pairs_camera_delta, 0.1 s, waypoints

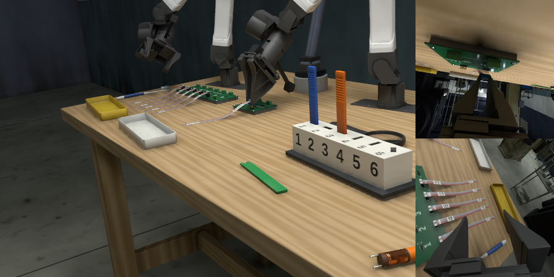R -157 -245 1560, -21 78 -59, -84 -45 -31, 75. L 117 -101 1298, -59 79 -17, 51 20 -84, 16. Camera 334, -10 -95 -30

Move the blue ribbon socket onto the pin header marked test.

L: position x=+0 y=+0 z=+0 rotation rx=+0.0 ry=+0.0 rz=-0.2 grip=-10
